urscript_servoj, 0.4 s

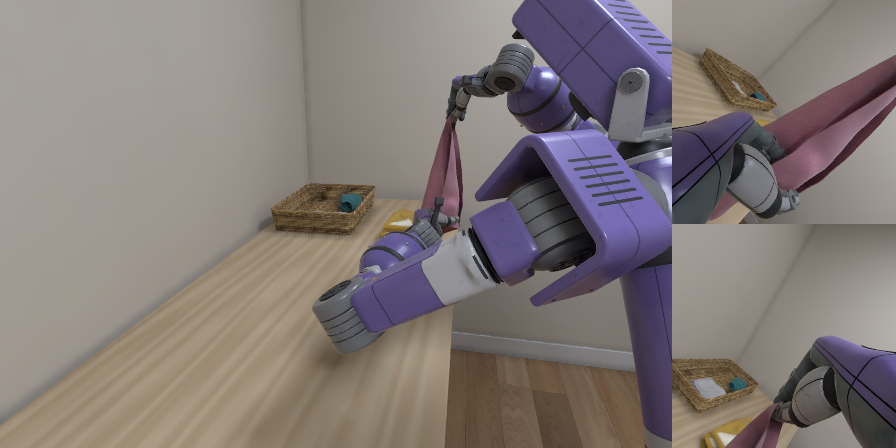R joints 119 16 -52 104 21 -109 63, 595 -33 1243, 55 -2 -83, 82 -19 55, 0, tips 13 40 125, 18 53 126, 3 49 126, -13 47 121. L joints 71 44 -58 116 8 -25 135, 556 -12 1003, 21 -97 -14, -98 -21 0, 19, tips 15 -31 124, 21 -66 125, 4 -64 125, -13 -64 122. Torso joints 393. Base. Camera -322 634 1333, 89 -35 -30, -37 -93 -3
servoj([2.0790, 0.2719, -0.9163, 1.8212, 0.3725, -1.9096, 1.0979]) # right
rq_move(255) # right
set_thumb([0.013, 0.040, 0.125]) # right
set_index([0.018, 0.053, 0.126]) # right
set_middle([0.003, 0.049, 0.126]) # right
set_ring([-0.013, 0.047, 0.121]) # right
servoj([1.2434, 0.7662, -1.0120, 2.0204, 0.1339, -0.4313, 2.3646]) # left
rq_move(204) # left
set_thumb([0.015, -0.031, 0.124]) # left
set_index([0.021, -0.066, 0.125]) # left
set_middle([0.004, -0.064, 0.125]) # left
set_ring([-0.013, -0.064, 0.122]) # left
set_torso([0.393])
set_base([0.000, 0.000, 0.0000])

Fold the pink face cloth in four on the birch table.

set_thumb([0.017, 0.066, 0.114]) # right
set_index([0.020, 0.035, 0.119]) # right
set_middle([0.005, 0.042, 0.121]) # right
servoj([1.2474, 0.7618, -1.0145, 1.9993, 0.1385, -0.4159, 2.3593]) # left
rq_move(238) # left
set_thumb([0.015, -0.037, 0.124]) # left
set_index([0.021, -0.059, 0.125]) # left
set_middle([0.004, -0.055, 0.125]) # left
set_ring([-0.013, -0.054, 0.122]) # left
